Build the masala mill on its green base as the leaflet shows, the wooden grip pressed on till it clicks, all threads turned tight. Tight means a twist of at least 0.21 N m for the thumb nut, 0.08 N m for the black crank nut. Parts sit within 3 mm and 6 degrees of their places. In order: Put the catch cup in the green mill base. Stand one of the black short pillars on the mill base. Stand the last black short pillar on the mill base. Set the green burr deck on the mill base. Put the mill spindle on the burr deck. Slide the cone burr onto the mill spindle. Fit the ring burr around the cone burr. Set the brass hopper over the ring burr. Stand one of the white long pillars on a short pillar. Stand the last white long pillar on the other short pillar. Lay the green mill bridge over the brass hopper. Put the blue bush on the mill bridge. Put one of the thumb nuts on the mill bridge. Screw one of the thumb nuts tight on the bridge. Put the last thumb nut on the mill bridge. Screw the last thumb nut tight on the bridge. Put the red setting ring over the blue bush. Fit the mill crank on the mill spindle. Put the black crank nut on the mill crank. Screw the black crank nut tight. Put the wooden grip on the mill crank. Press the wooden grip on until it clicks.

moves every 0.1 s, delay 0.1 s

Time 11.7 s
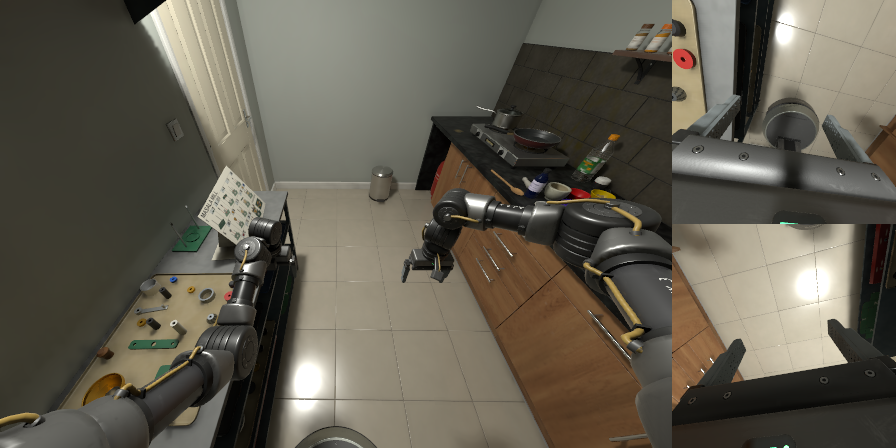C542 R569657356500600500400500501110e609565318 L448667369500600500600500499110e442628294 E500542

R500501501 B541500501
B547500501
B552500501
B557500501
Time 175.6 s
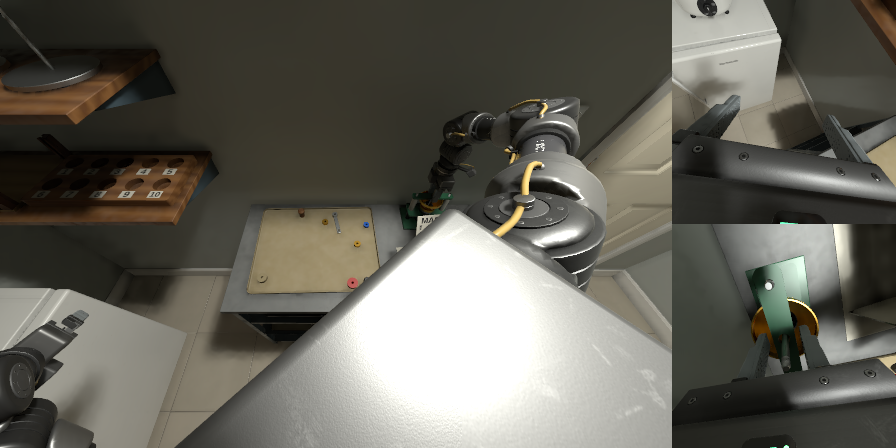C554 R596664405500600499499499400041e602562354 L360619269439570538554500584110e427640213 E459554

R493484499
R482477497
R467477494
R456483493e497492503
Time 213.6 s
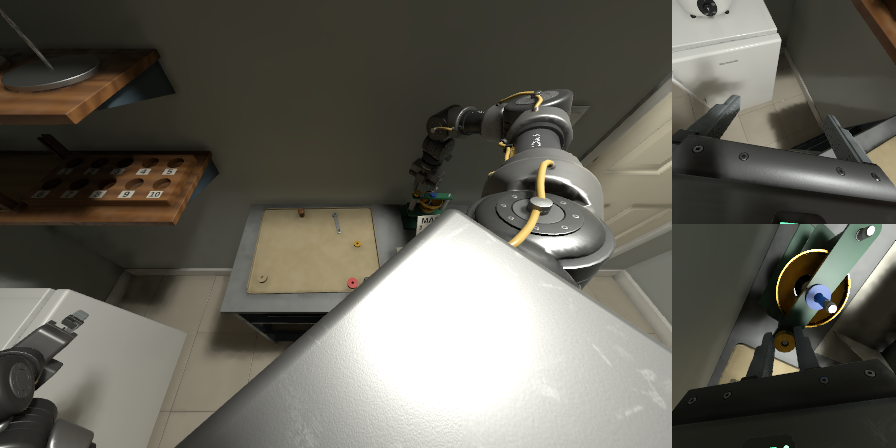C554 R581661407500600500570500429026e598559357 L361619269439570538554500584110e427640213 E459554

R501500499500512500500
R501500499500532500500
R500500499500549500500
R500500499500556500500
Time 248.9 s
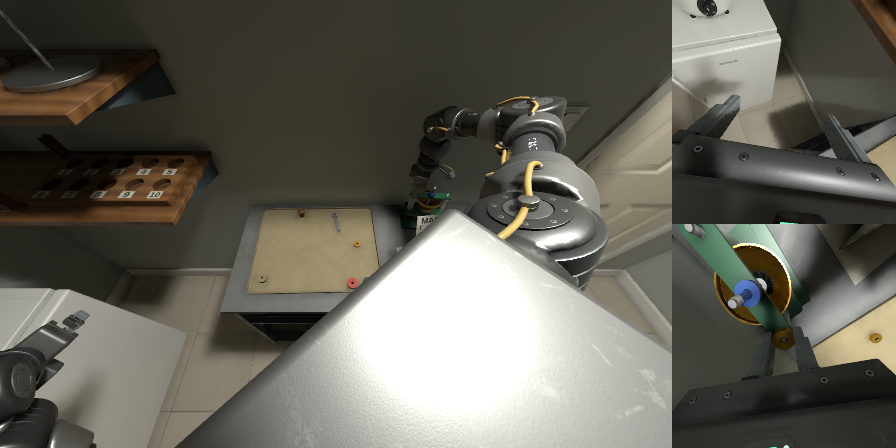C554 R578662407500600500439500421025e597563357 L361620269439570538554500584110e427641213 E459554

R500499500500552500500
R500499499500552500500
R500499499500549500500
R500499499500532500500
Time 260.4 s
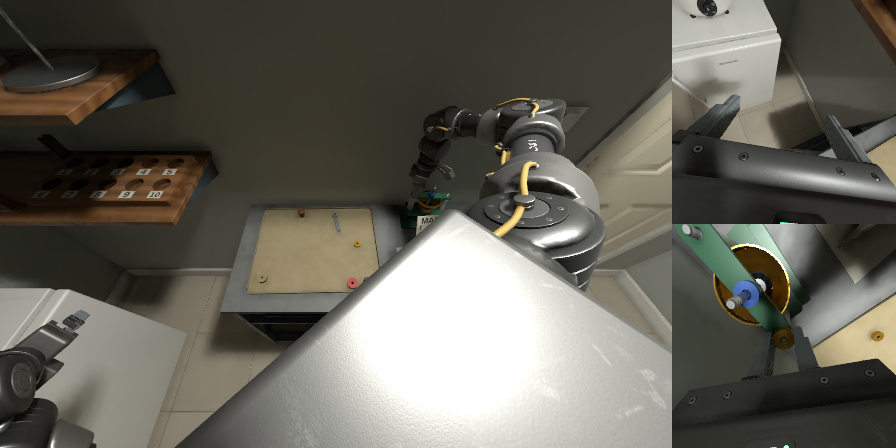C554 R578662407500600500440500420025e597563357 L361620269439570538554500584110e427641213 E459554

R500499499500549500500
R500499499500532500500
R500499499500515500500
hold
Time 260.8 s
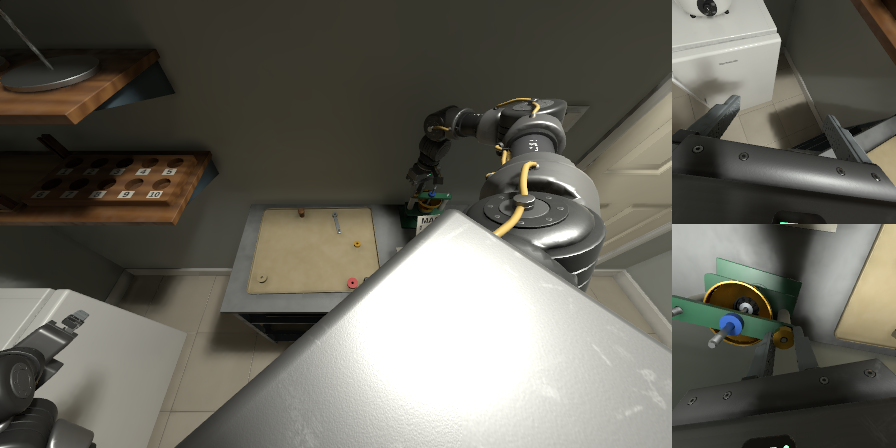C554 R578662407500600500408500462025e597563357 L361619269439570538554500584110e427640213 E459554

hold
R500499499500521500500
R500499499500540500500
R500499499500552500500
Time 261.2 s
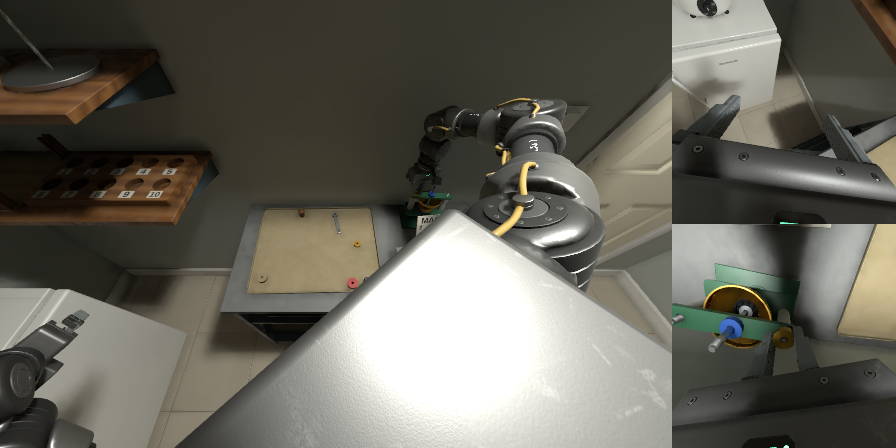C554 R578662407500600500402500478025e597564357 L361619269439570538554500584110e427640213 E459554

R499499499500553500500
R499499500500554500500
R500500500500551500500
R500500500500534500500
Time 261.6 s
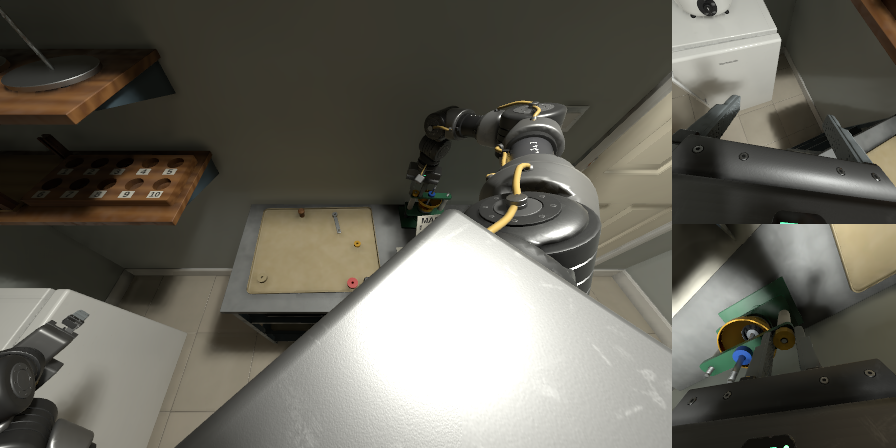C554 R578662407500600500411500546027e597565356 L361619269439570538554500584110e427640213 E459554

R500500500500515500500
hold
hold
R500500500500501500510
R500500500500501500509
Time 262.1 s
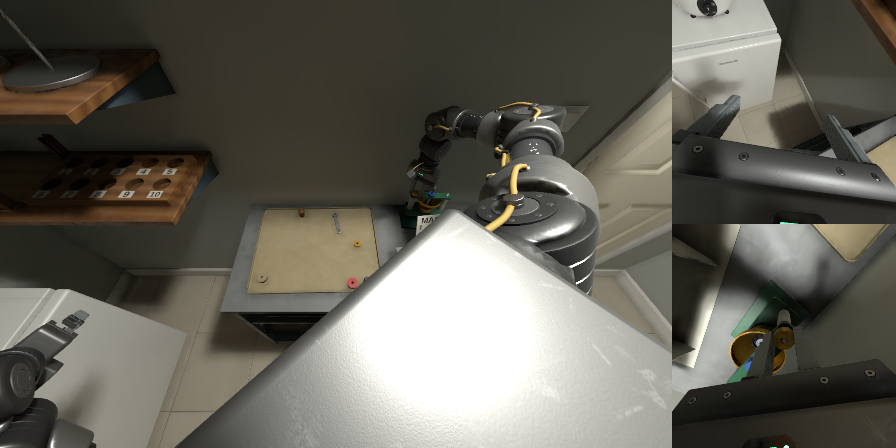C554 R578662407500600500422500563025e597565356 L361619269439570538554500584110e427640213 E459554

hold
hold
R500499500500497500500
R500499500500479500500
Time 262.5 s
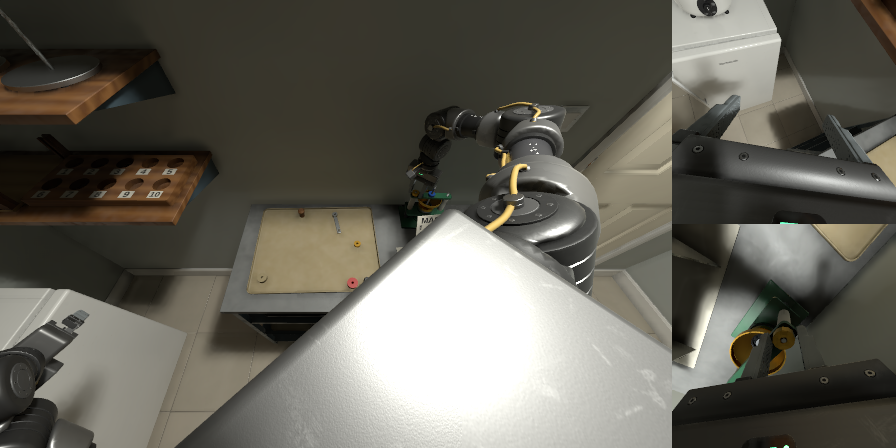C554 R578662407500600500423500563034e597565356 L361619269439570538554500584110e427640213 E459554

R500500500500459500500
R500500500500447500500e499494501
R499500500500445500500
R500499500500445500500
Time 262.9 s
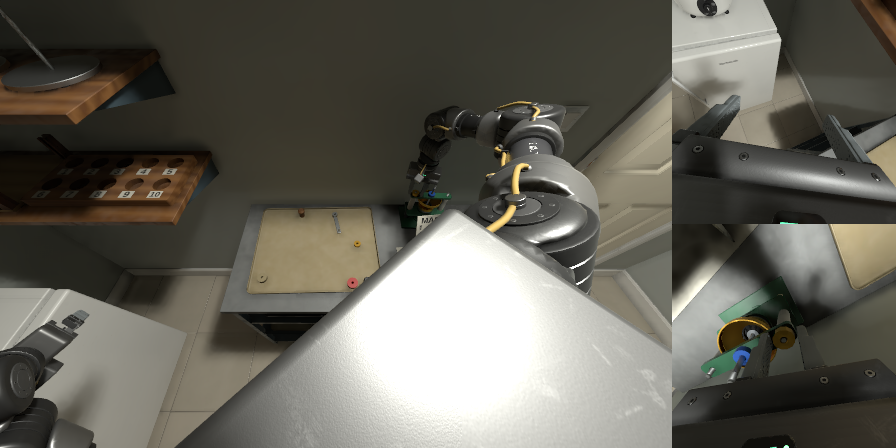C554 R578662407500600500401500514034e597564357 L361619269439570538554500584110e427640213 E459554

R500500499500444500500
R500500499500444500500
R500500500500444500500
R500499500500444500500
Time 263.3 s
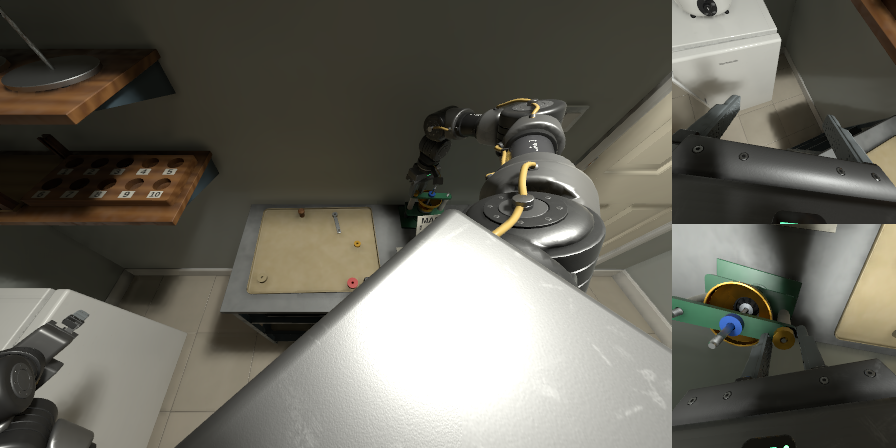C554 R578662407500600500419500441034e597563357 L361619269439570538554500584110e427640213 E459554

R500500500500444500500
R499500500500444500500
R500500500500447500500
R500499500500465500500
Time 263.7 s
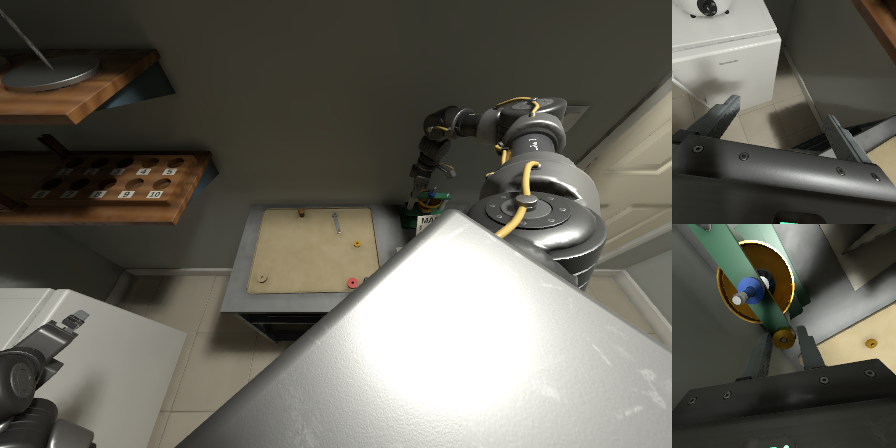C554 R578662407500600500481500402034e597563357 L361619269439570538554500584110e427640213 E459554

R500499500500484500500
hold
R500500499500500500481
hold
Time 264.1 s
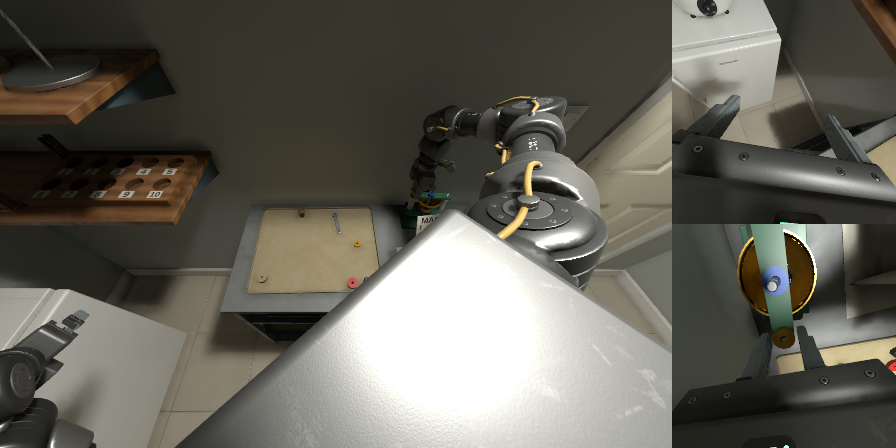C554 R578662407500600500504500400034e597562357 L361619269439570538554500584110e427640213 E459554

hold
hold
R500500500500504500500
R500500500500520500500e499498501
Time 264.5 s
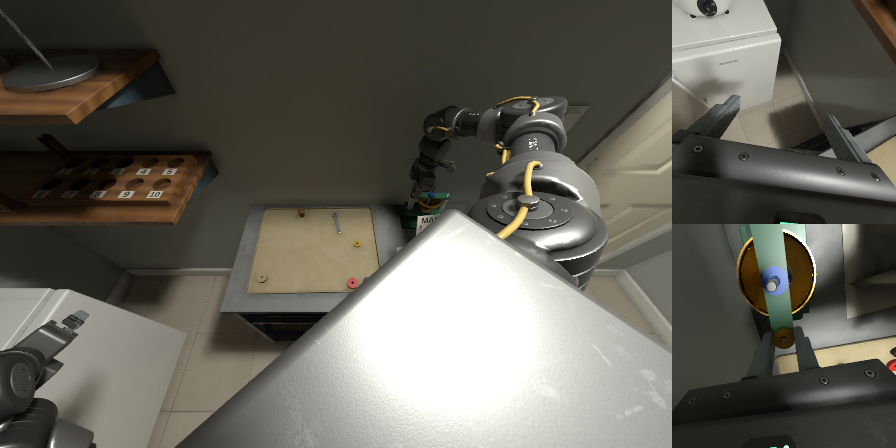C554 R578662407500600500503500400026e597562357 L361619269439570538554500584110e427640213 E459554

R500500500500538500500
R500500500500550500500
R500500500500553500500
R501500499500553500500
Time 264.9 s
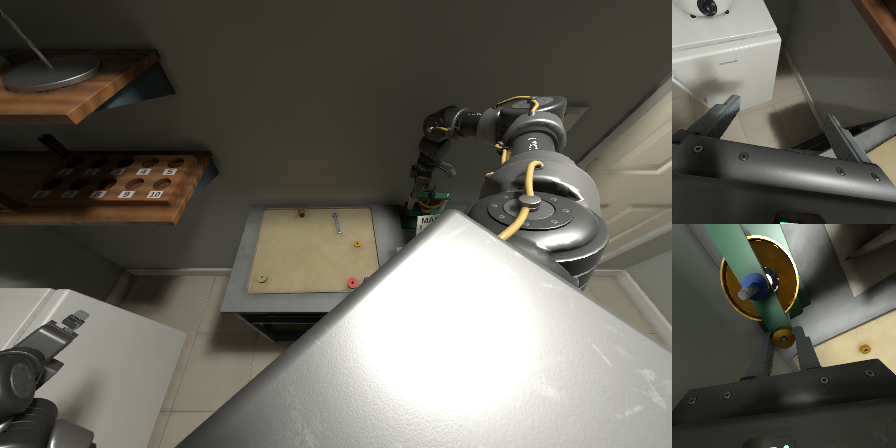C554 R578662407500600500454500411027e597563357 L361620269439570538554500584110e427640213 E459554

R500500499500549500500
R500500499500533500500
R499500500500515500500
hold
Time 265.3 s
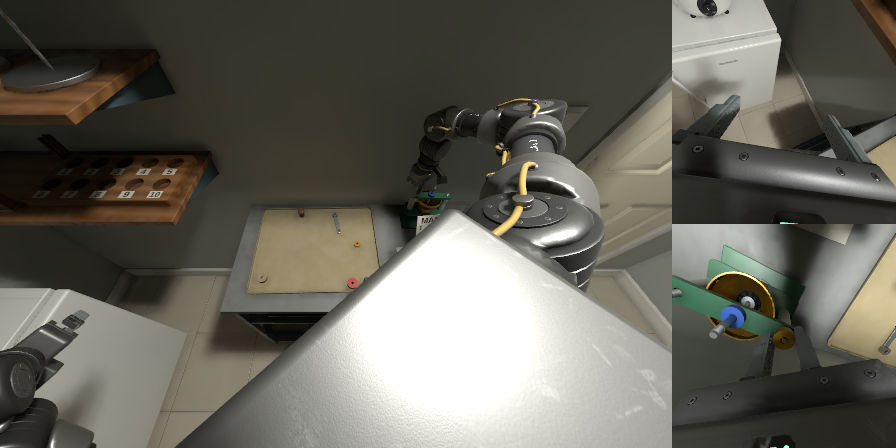C554 R578662407500600500415500447027e597563357 L361619269439570538554500584110e427640213 E459554

hold
R500499500500501500512
hold
hold
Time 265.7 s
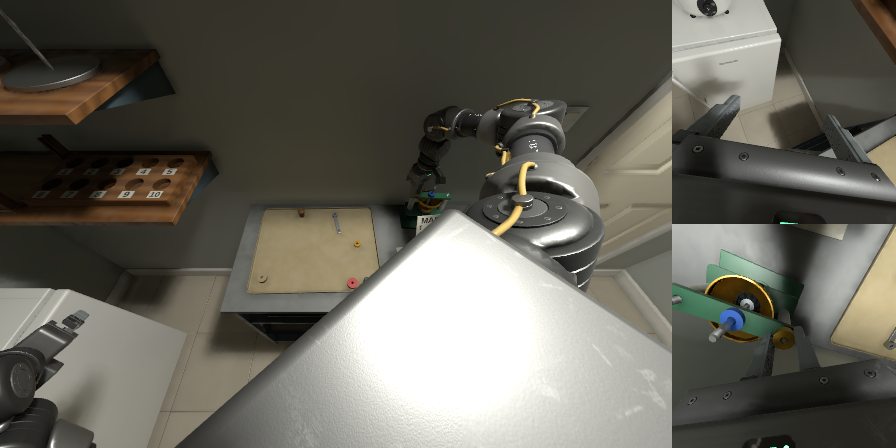C554 R578662407500600500414500448035e597563357 L361619269439570538554500584110e427640213 E459554

hold
R500499499
R500493499
R498487498500499500500
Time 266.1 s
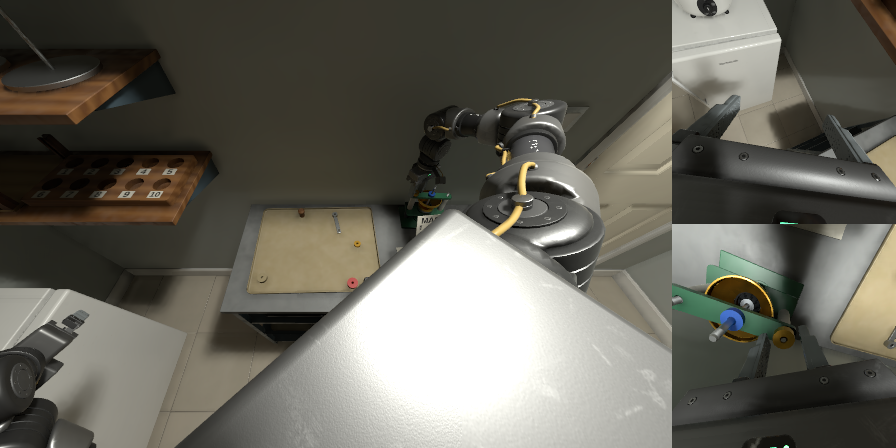C554 R578661407500600500414500449039e597563357 L361620269439570538554500584110e427640213 E459554

R489481494500492500500
R478482487500485500503
R467497479500477500500
R461517474500473500500
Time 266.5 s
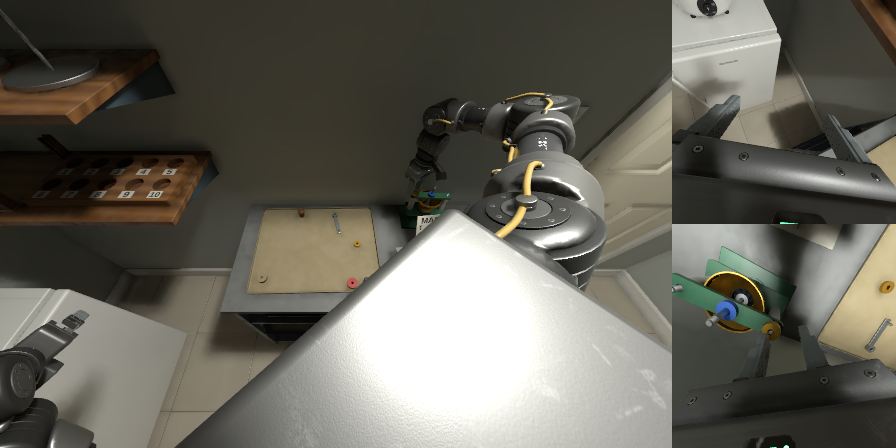C554 R571655403500600500425500434039e599560356 L361619269439569538554500584110e427640213 E459554

R457531472499470500500e486510508
R456534473499469500500e482514509
R456533474500469501500e480517509
R457533473500470501503e477521509
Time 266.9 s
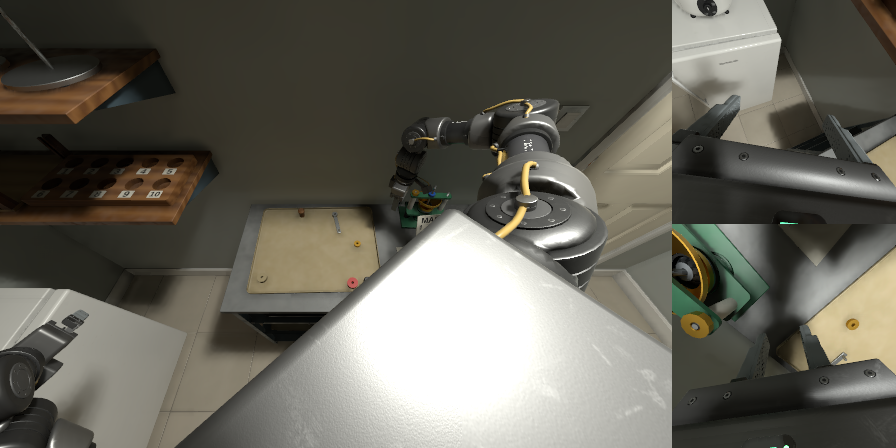C554 R554668392500600500458500409042e593566359 L361619269439570538554500584110e427640213 E459554

R457532472500470500500e474521509
R457532472500470500500e471522509
R457533472500470500500
R458533474500470500500
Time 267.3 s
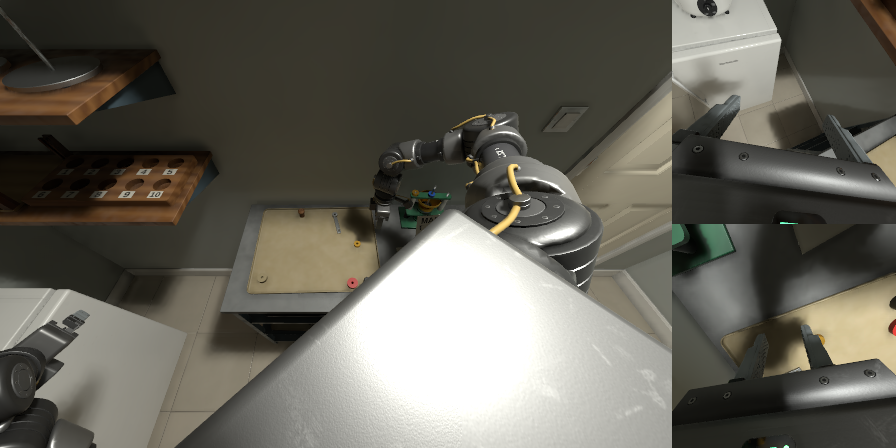C554 R537681381500600500499500400045e582575363 L361620269439570538554500584110e427641213 E459554

R461530476500473500500
R466526478500476500503
R474518484500482501500
R485511490500489501500
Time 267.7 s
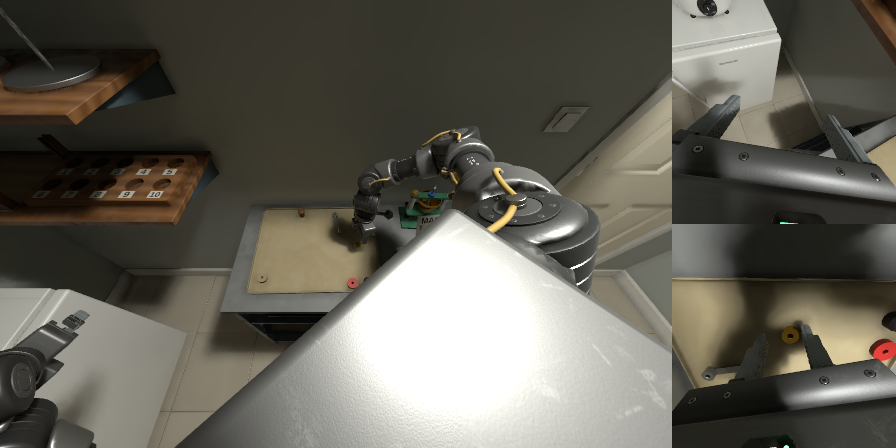C554 R523692372500600500532500405048e570584364 L361620269439570538554500584110e427640213 E459554

R494505495500495500500
hold
hold
hold
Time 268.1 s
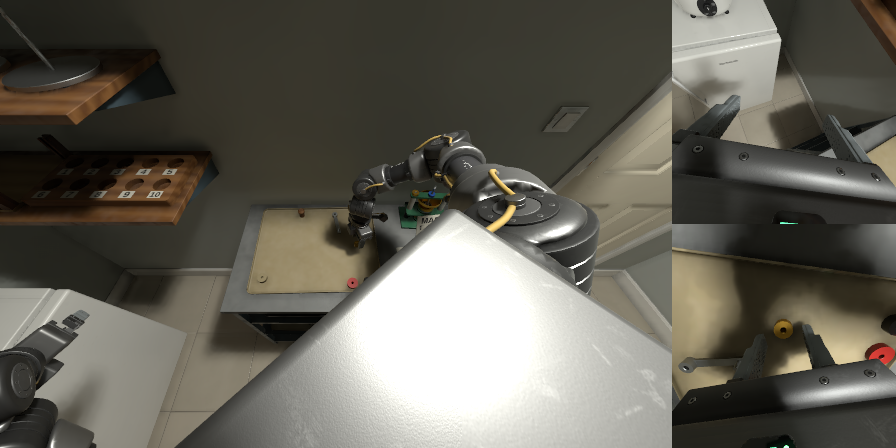C554 R521693371500600500536500407048e568585364 L361620269439570538554500584110e427641213 E459554

R499500500
hold
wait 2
R500503500
R500507500
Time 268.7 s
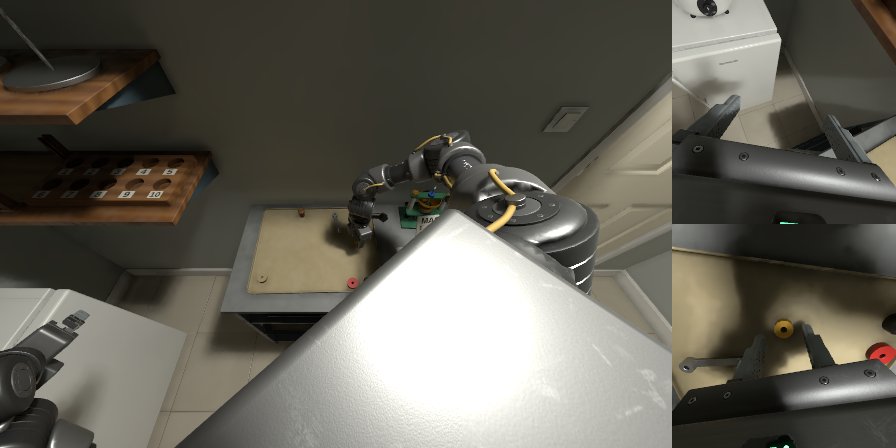C554 R521693371500600500536500407048e568585364 L361620269439570538554500584110e427641213 E459554

R500512500
R500515500
R500514500
R500510500
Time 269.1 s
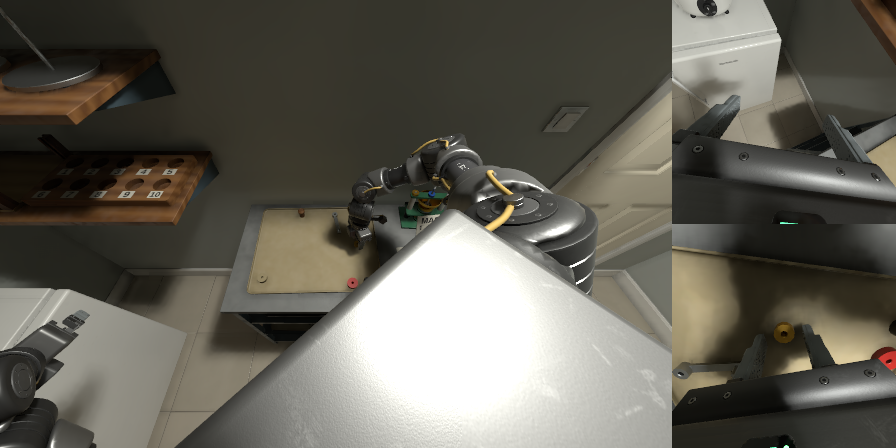C554 R521698371500600500536500407048e566588363 L361620269439570538554500584110e427641213 E459554

R500505500
R500502500
hold
hold
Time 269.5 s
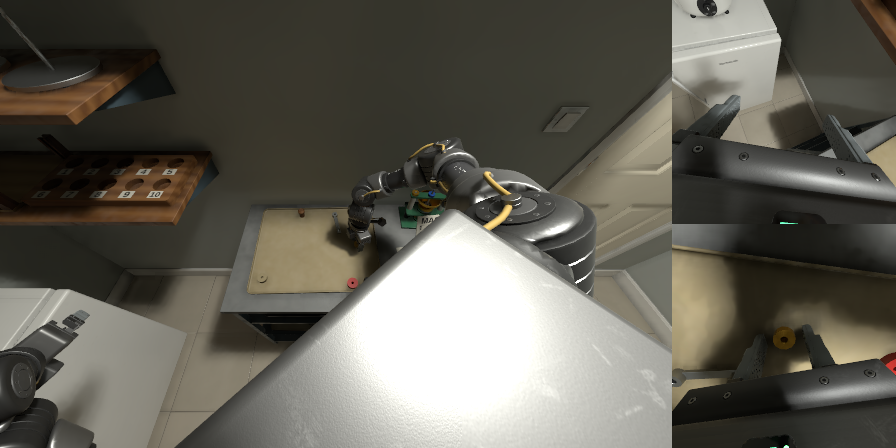C554 R521700371500600500536500407048e566589363 L361620269439570538554500584110e427641213 E459554

R500500500500500501467
hold
hold
hold
hold
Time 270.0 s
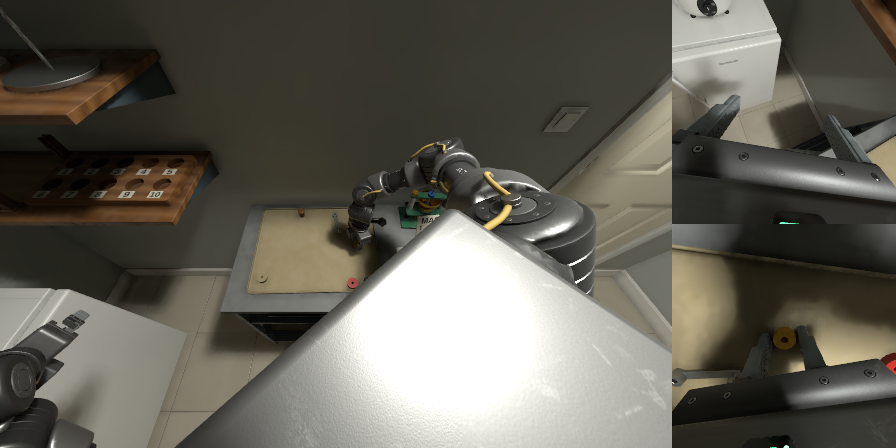C554 R521700371499600500536500407027e566589362 L361620269439570538554500584110e427641213 E459554

hold
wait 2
R500493500
R502485500
R509472503500498500500
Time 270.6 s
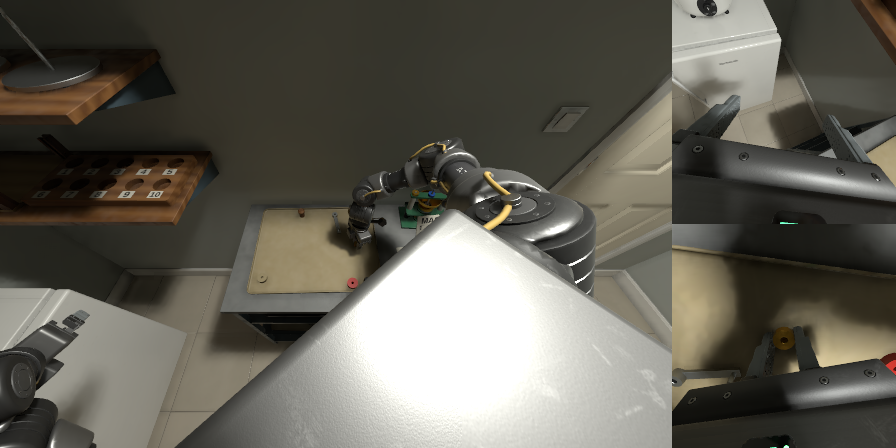C554 R521699371499600500536500407026e567587363 L361620269439570538554500584110e427640213 E459554

R519463507500496499500e523472505
R530459511500494500500e531466503
R538460513500493500500
R543461515500492500500
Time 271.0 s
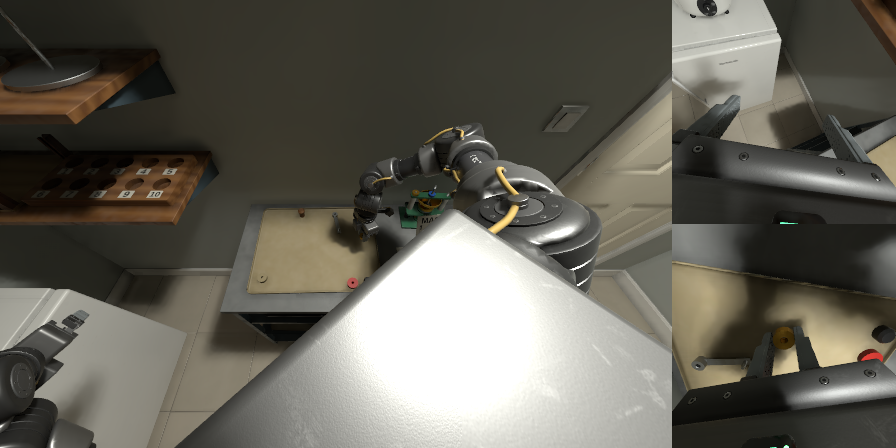C554 R530684375500600500541500409026e579575363 L361619269439570538554500584110e427640213 E459554

R543461515500492500500
R543461516500492500500
R543462516500491500500
R545464517499491499500
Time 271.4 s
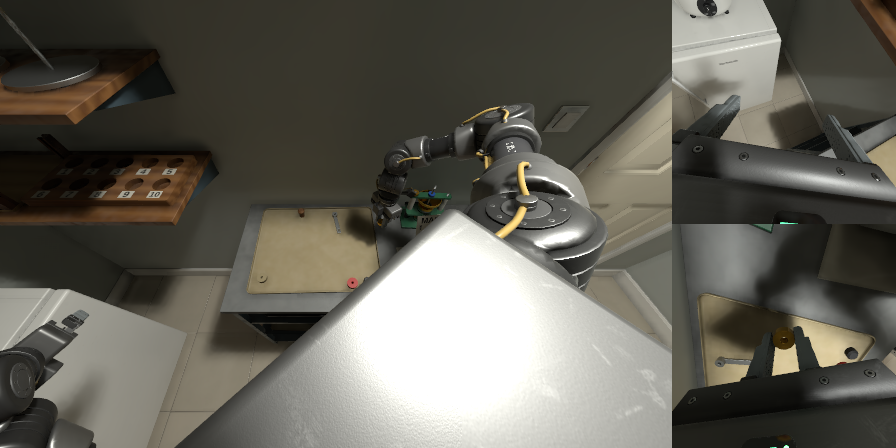C554 R547669381499600500551501414026e595564358 L361619269439569538554500584110e427640213 E459554

R546467516499492499500
R547469517500492500500
R549471518500492500500
R551474519500491500500
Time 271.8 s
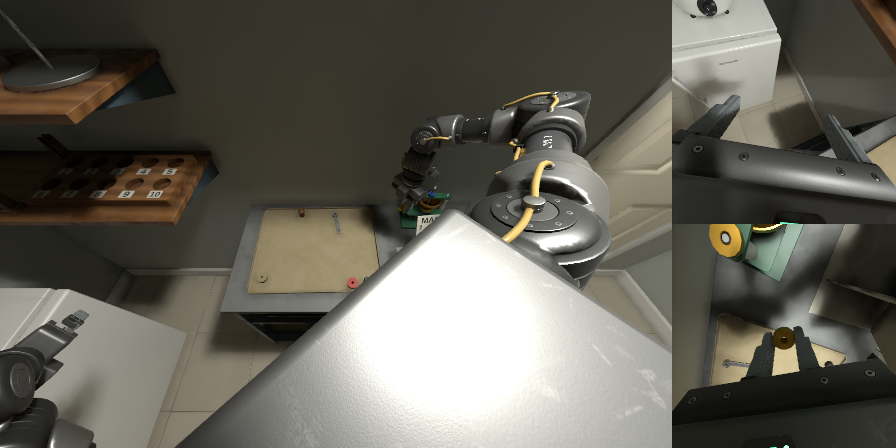C554 R565656387500600500561500421026e606556351 L361619269439570538554500584110e427640213 E459554

R552478519500492500500
R553482520500492500500
R553485520500492499500
R554488520501491499500
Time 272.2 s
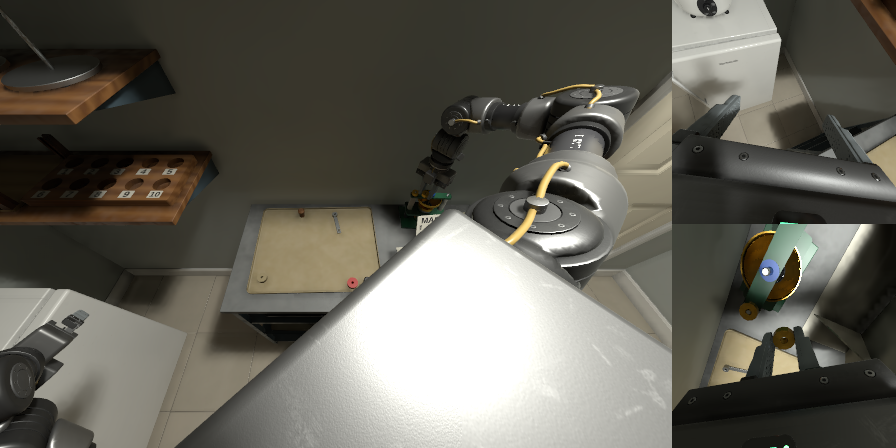C554 R586648395499600499570500428026e612553346 L361619269439570538554500584110e427640213 E459554

R553492519501492499500
R545507516501493500500
R534522513500495500500
R518528507
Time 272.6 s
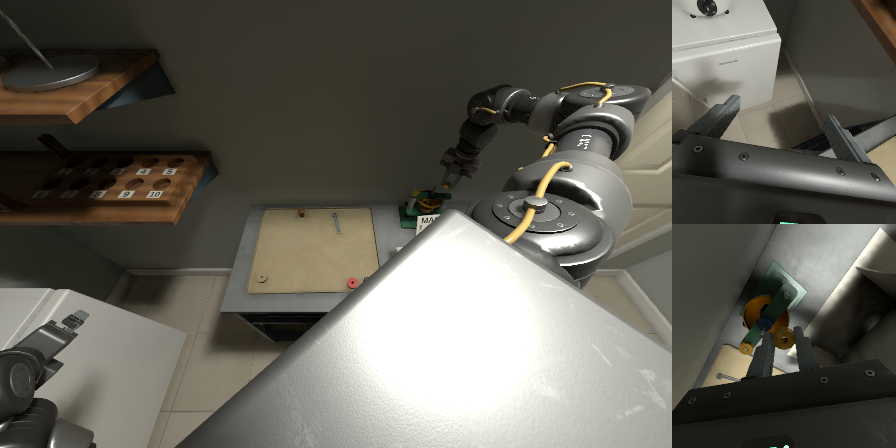C554 R605647402499600500576501436026e610554347 L361619269439569538554500584110e427640213 E459554

R507522503
R501511500
R499503499
hold
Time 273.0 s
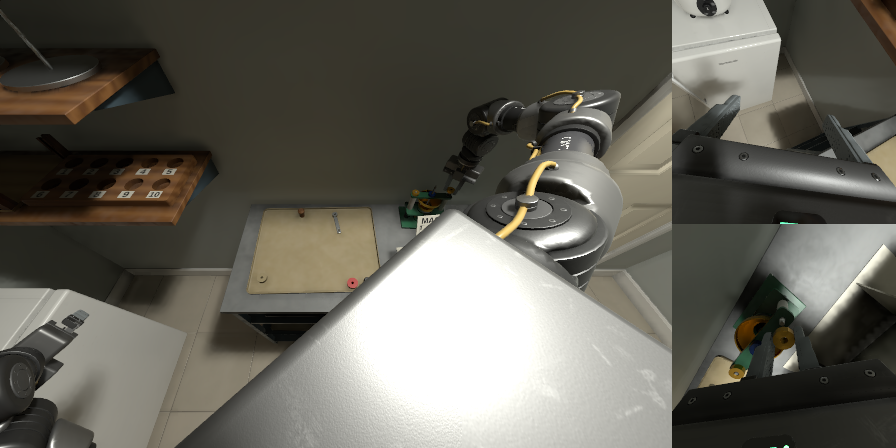C554 R609655403500600500577500437026e609556348 L361619269439570538554500584110e427640213 E459554

R499500499500499500500
hold
hold
R502500503
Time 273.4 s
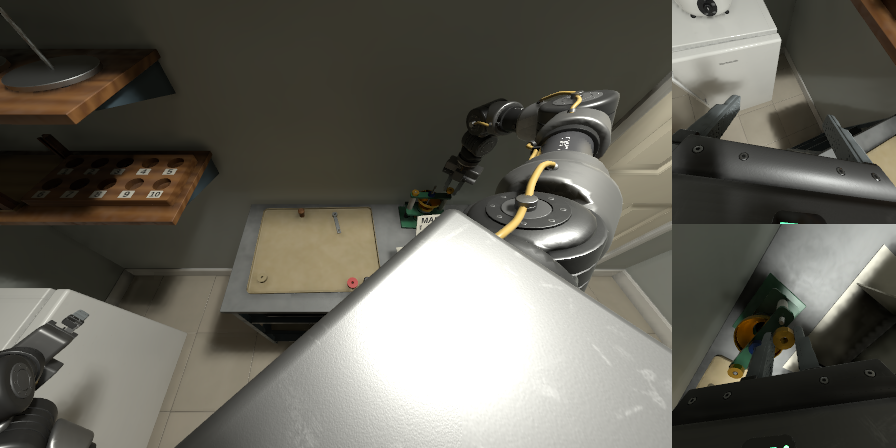C554 R608655403500600500578500437026e609556349 L361619269439570538554500584110e427640213 E459554

R504500504
R505503505
R504506505
R503508504
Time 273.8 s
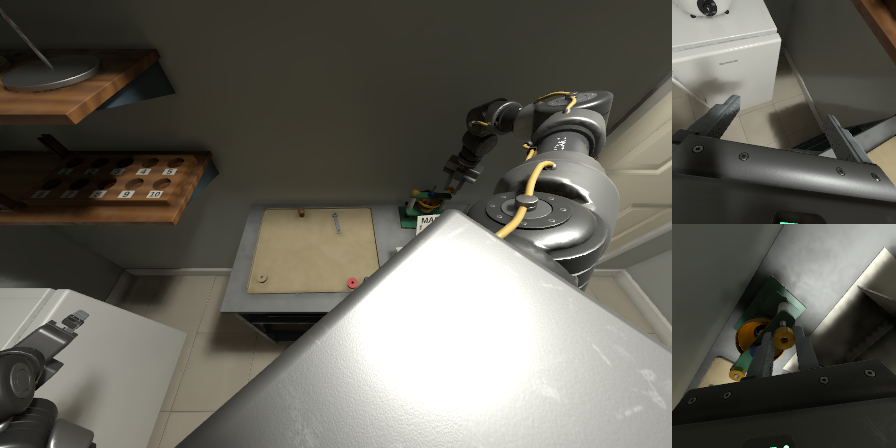C554 R610656405500600500578500437026e606558351 L361619269439570538554500584110e427640213 E459554

R501508502
R501508500
R500507499
R500507499
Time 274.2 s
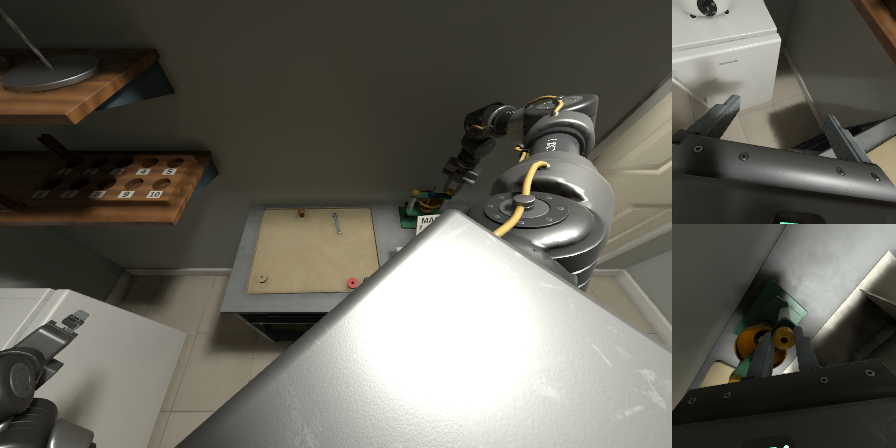C554 R610659406500600500578500437026e605560352 L361619269439570538554500584110e427640213 E459554

R500506500500504500500
R500504501500522500500
R500502500500541500500
R500502500500553500500
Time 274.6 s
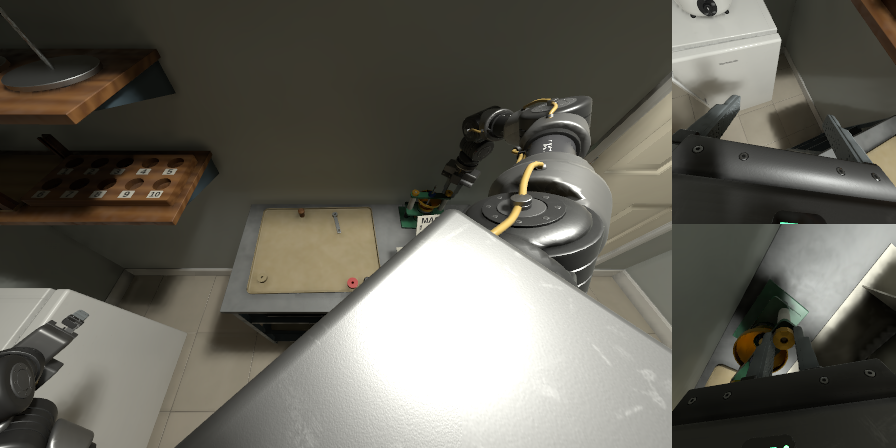C554 R610661406500600500565500424026e605561352 L361619269439570538554500584110e427640213 E459554

R500501500500556500500e500498501
R500501500500557500500
R500501500500557500500
R500501500500556500500
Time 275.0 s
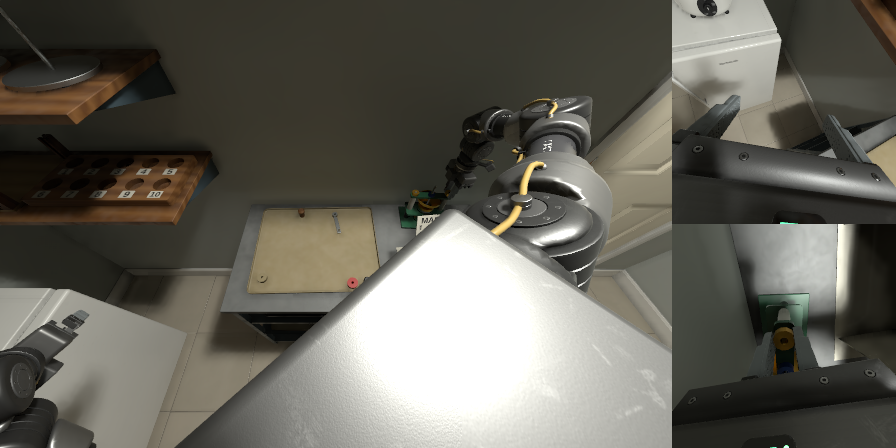C554 R610661406500600500495500400025e605560352 L361620269439570538554500584110e427641213 E459554

R500501500500557500500
R500502501500557500500
R500502501500557500500
R500502501500556500500
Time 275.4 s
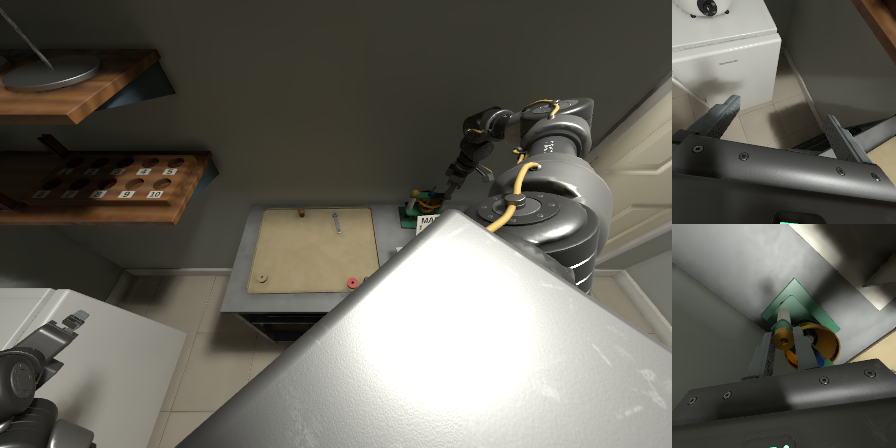C553 R610661406500600500427500432025e605561352 L361620269439570538554500584110e427641213 E459554

R500502501500556500500
R500502501500556500500
R500502501500557500500
R501502501500557500500
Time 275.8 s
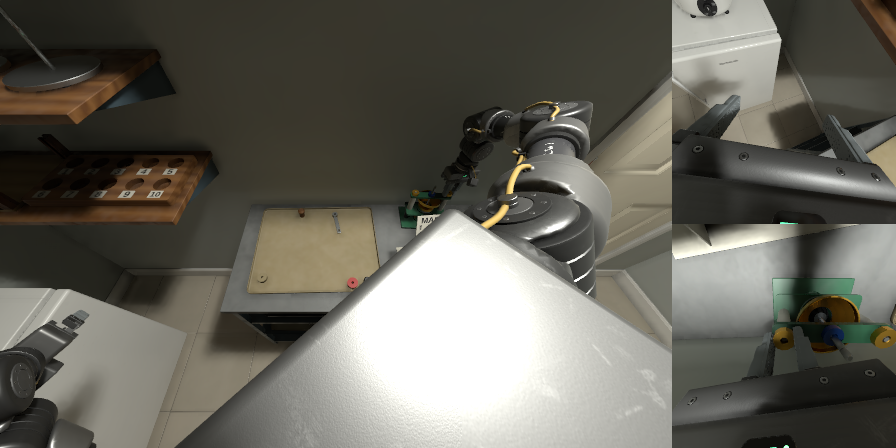C553 R610661406500600500400500501025e605562352 L361620269439570538554500584110e427641213 E459554

R501502501500556500500
R501502501500557500500
R501502501500553500500
R501502501500535500500
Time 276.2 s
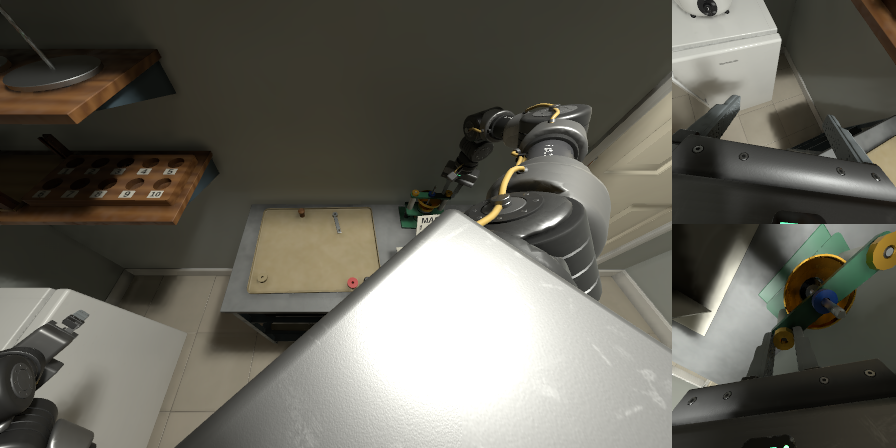C553 R610661406500600500429500570025e605563351 L361620269439570538554500584110e427641213 E459554

hold
hold
hold
R501500501
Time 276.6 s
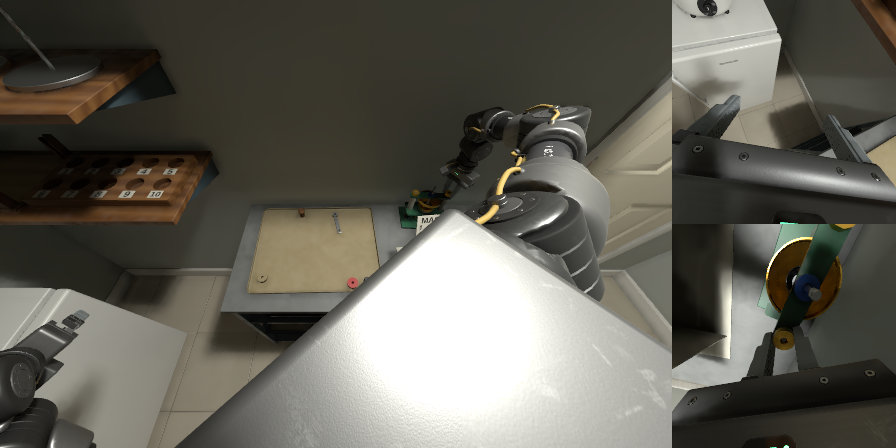C553 R610661406500600500446500584025e605564351 L361620269439570538554500584110e427641213 E459554

R501499501500500500510
hold
hold
hold
R499499499500496500500
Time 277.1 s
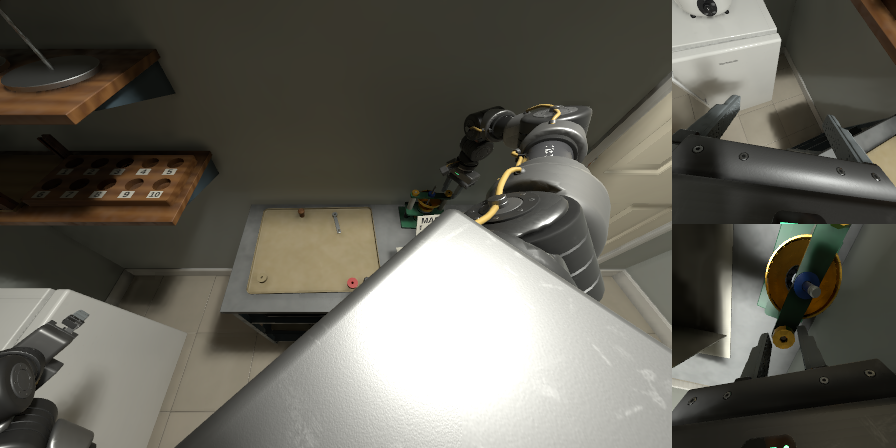C554 R610661406500600500446500584035e605563351 L361619269439570538554500584110e427640213 E459554

R499499499500478500500
R500499500500459500500
R500500500500447500500
R500500500500444500500
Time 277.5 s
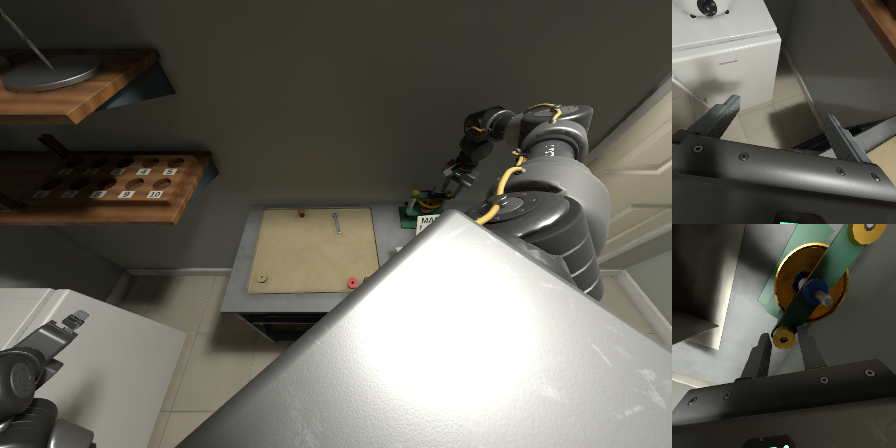C554 R610661406500600500420500559035e605563351 L361619269439570538554500584110e427640213 E459554

R500500500500443500500e500494500
R500499500500443500500
R500499500500444500500
R500500499500444500500
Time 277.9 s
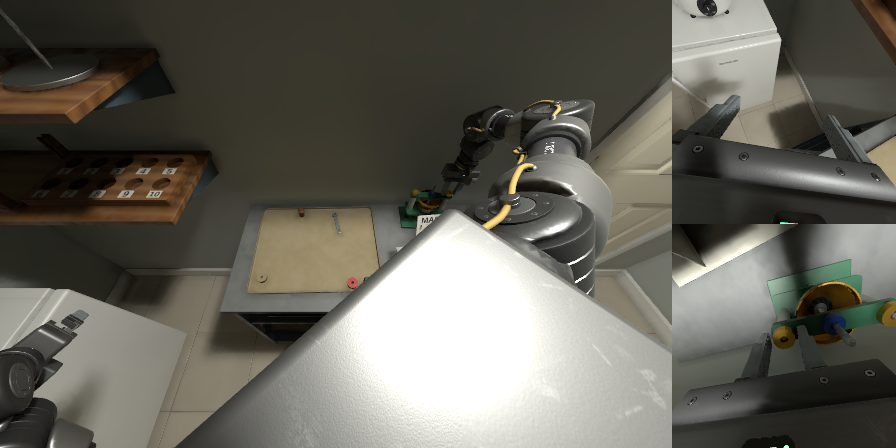C554 R610660406500600500401500486035e605561351 L361619269439570538554500584110e427640214 E459554

R499500500500444500500
R500500499500444500500
R500500500500444500500
R500500500500444500500
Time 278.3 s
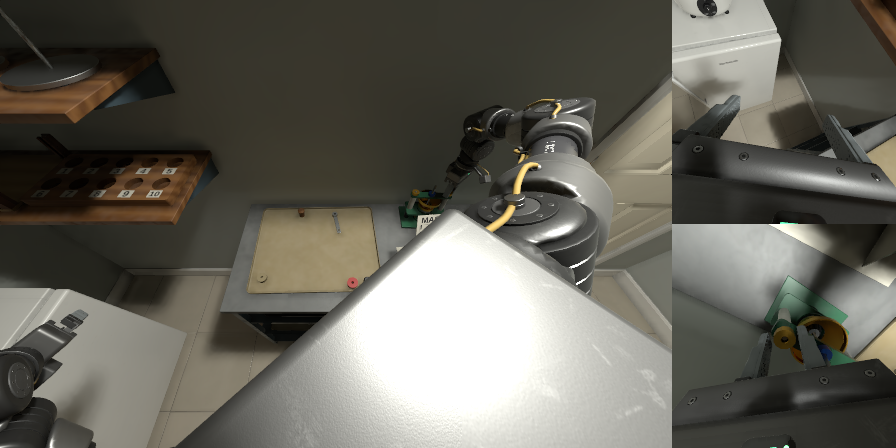C554 R610660405500600500439500421035e605560351 L361619269439570538554500584110e426640214 E459554

R499500500500444500500
R499500500500444500500
R500500500500444500500
R500500500500447500500
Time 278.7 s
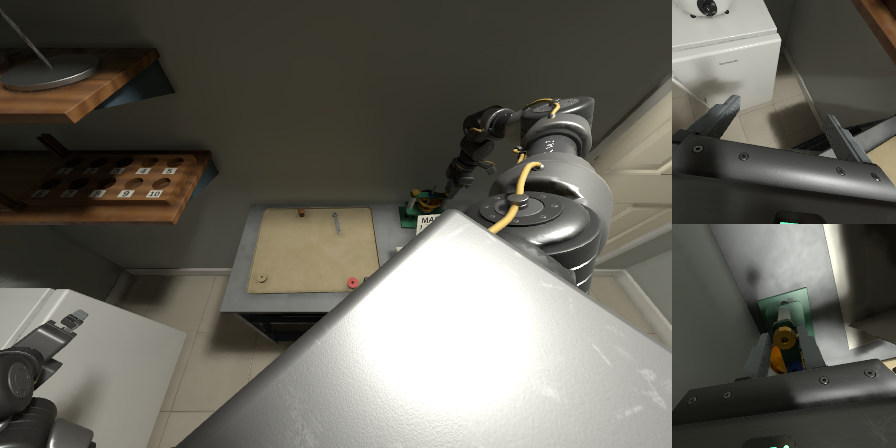C554 R610660406500600500510500401035e605560352 L361619269439570538554500584110e427640214 E459554

R500500499500465500500
R500499500500485500500
hold
R500500500500500500480
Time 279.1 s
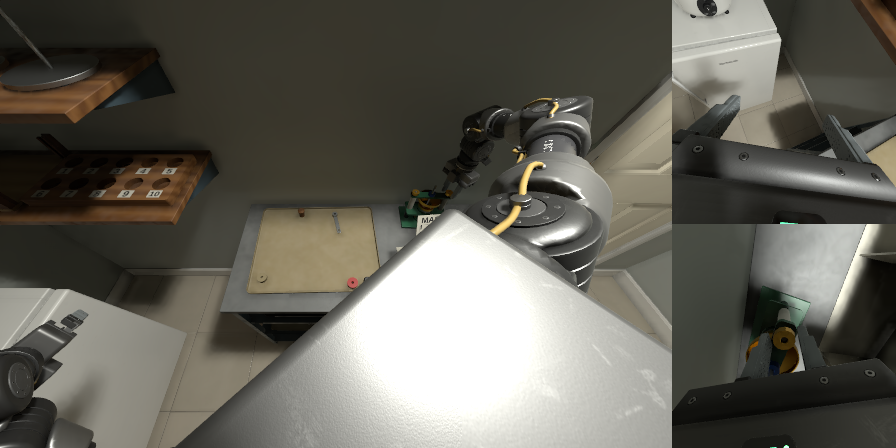C554 R610660406500600500549500413035e604560352 L361619269439570538554500584110e427640214 E459554

hold
hold
hold
hold
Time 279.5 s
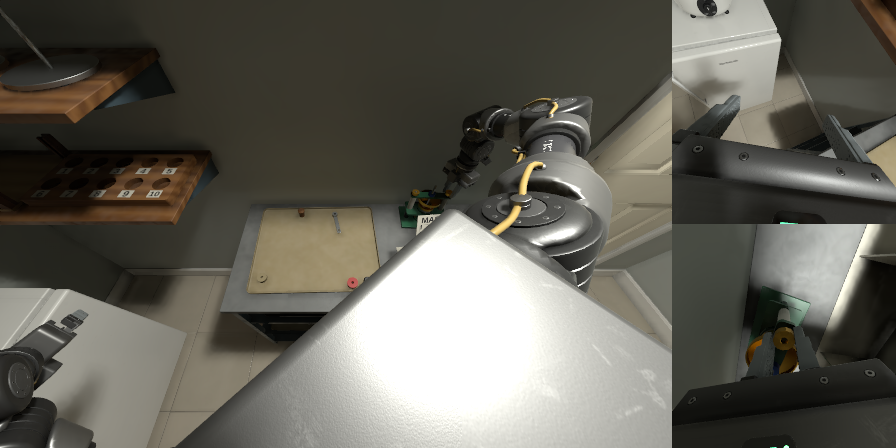C554 R610660406500600499549500413025e604560352 L361619269439570538554500584110e427640214 E459554

hold
R500499500500504500500
R500499500500522500500
R500499500500542500500
R500499500500554500500
